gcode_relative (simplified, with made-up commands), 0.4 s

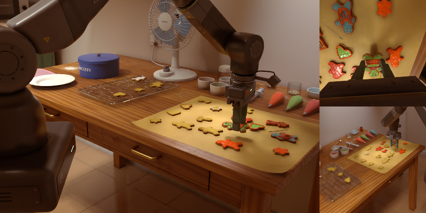R 621 241 43, 0 1 -100, -57 -82 -1, 41. Camera 320 -681 428, 7 94 -33, 100 -7 1

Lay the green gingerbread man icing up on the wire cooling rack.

G91 G1 X-48.6 Y59.2 Z24.4 A0.0 B0.0 C0.0 S40.0
